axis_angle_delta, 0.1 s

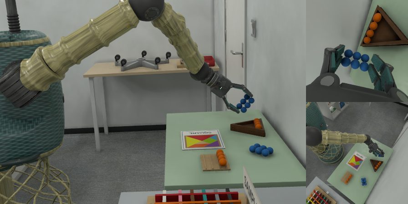R 947 -133 101, 75 -22 -63, -60 17 -78, 76. Camera 248 -1588 560, 20 94 -27, 97 -22 -6

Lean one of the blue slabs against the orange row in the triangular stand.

position: -0.2 -1.9 -0.1; rotation: 0.77 0.09 -0.64 20.4; gripper: 6.6
